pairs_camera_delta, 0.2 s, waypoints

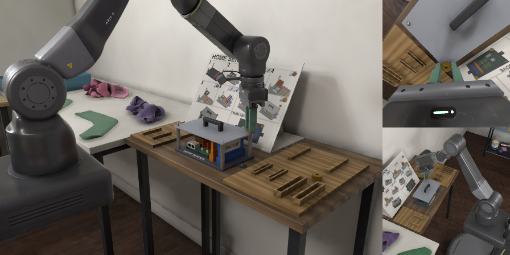R 177 -4 1054, 3 95 32, -11 -32 94, 25. Base. Camera 446, -2 -95 -32

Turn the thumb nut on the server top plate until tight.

position x=+0 y=+1 z=+0 rotation rx=+1.1 ry=+23.6 rz=+8.2 grip=-8 | base forward=+0 left=+0 turn_left=+0.0
